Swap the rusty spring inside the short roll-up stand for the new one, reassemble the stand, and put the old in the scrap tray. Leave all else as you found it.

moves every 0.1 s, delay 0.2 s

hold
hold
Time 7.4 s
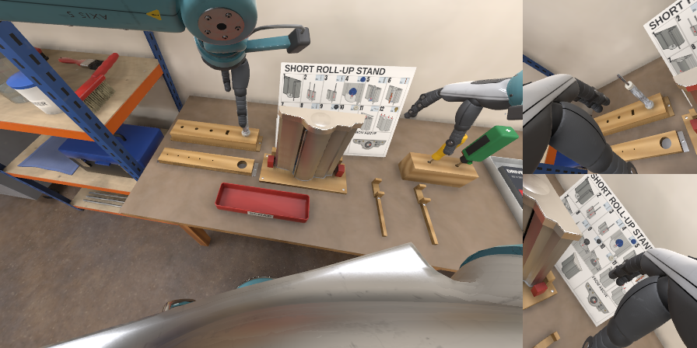C557 R595576328500600500476500597096t515488623i523605624m506606625e624496244 L489561333500600500524500403096t515512623i521394624m504394625e426505283

Ri501500500
Ri502500500m501500500
Rm502500500
Rm502500500
hold
Ri501500500
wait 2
B501500495
B502499483
B505499467
B507498452
B508498441
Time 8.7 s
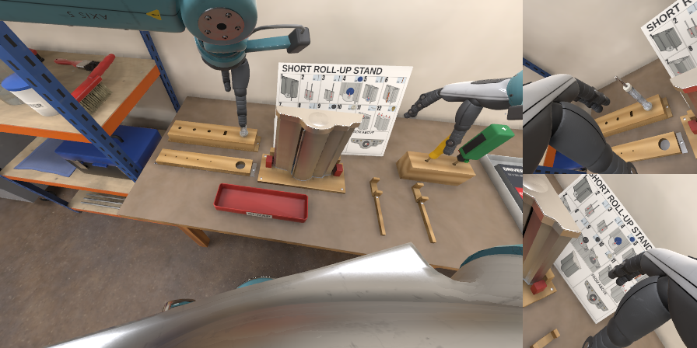C557 R595576328500600500476500597096t515488623i524605624m506606625e625496244 L489561333500600500524500403096t515512623i521394624m504394625e426505283

B509497435
B510497435
B509498439
B507498447
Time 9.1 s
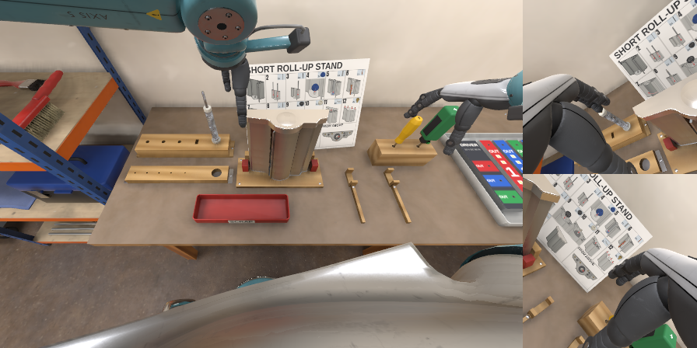C557 R595576328500600500476500597096t515488623i524605624m506606625e624496244 L489561333500600500524500403096t515512623i521394624m504394625e426504283

B505498459
B504499475
B502500491
hold
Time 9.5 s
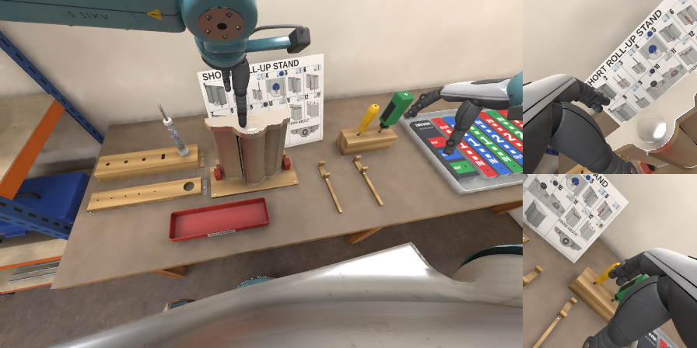C557 R595576328500600500476500597096t515488623i524605624m506606625e624496244 L489561333500600500524500403096t515512623i521394624m504394625e426504283

hold
hold
hold
hold
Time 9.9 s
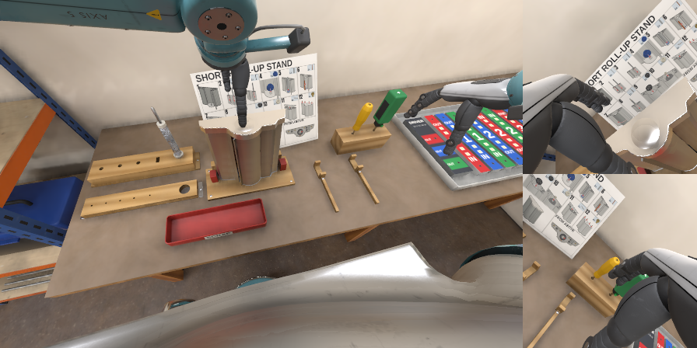C557 R595576328500600500476500597096t515488623i524605624m506606625e625496244 L489561333500600500524500403096t515512623i521394624m504394625e426504283

hold
hold
R501500502i500498501
R502500510t500505501i500491501m500494500
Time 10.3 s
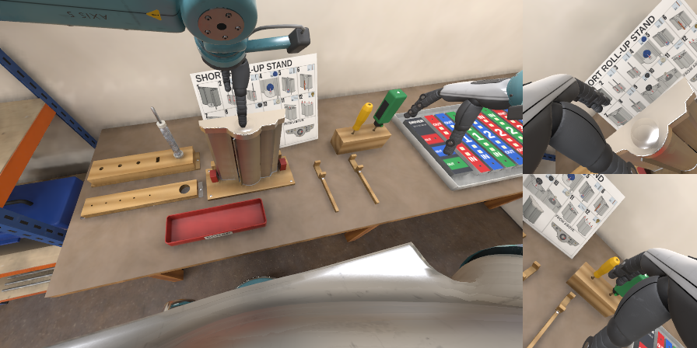C557 R595576328500600500476500597096t515488623i524605624m506606625e624496244 L489561333500600500524500403096t515512623i521394624m504394625e426505283

R505500520t500511501i500486501m500488500
R508501533501501500500t500512501i500488500m500488500
R511502542t500512500i500497500m500488500
R512502546501501500500t500505500i500497500m500495500
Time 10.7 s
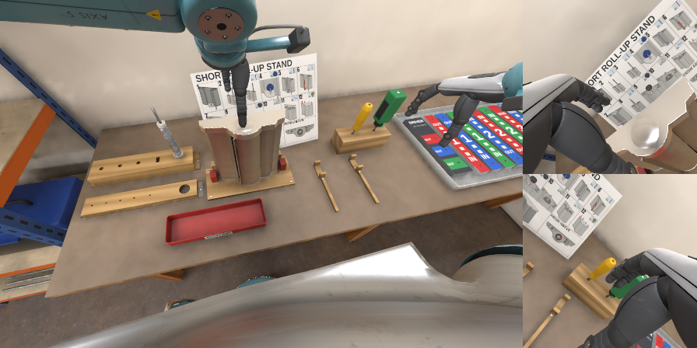C557 R596576334500600500476500597085t515496624i524593626m506598625e626498248 L489561333500600500524500403096t515512623i521394624m504394625e426505283

R511503545501501500500i500500499m501500500
R509503539501501500500t500510501i500493500m500496500
R508503533501501500500t500502500i500499500m500498500
R507503529t500508500i500495501m500495500e501532521
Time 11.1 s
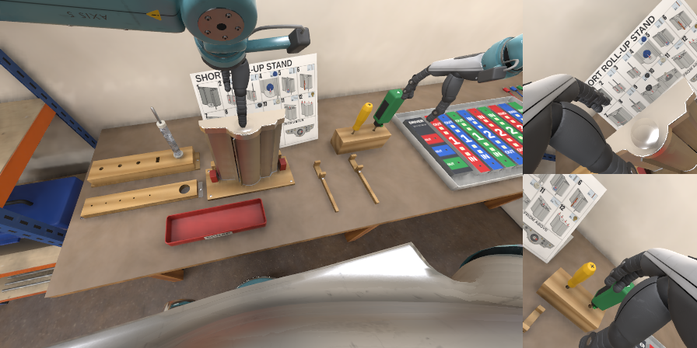C557 R601577353500600501477499597072t515503624i524590625m507591625e630511261 L489561333500600500524500403096t515512623i521394624m504394625e426504283

R506503521501501500500t500497499i500501500m500500499
R504501513m500501500
R502499509t500496500m500501500
R501500507
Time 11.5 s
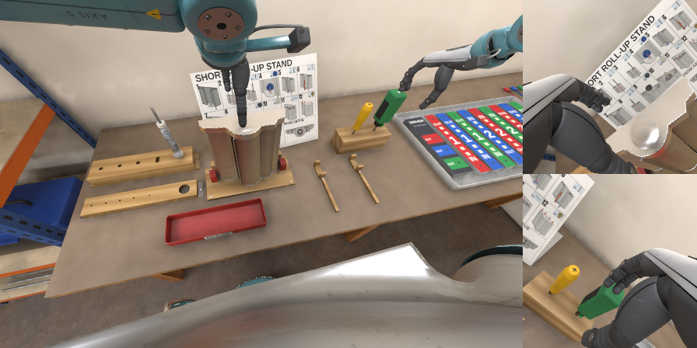C557 R604578364499600501479499598064t515508624i524587626m506587625e630524270 L489561333500600500524500403096t515512623i521394624m504394625e426504283

R502500507
R501500508501500500500
R497501509e497502509
R494502510501499500500e500517508
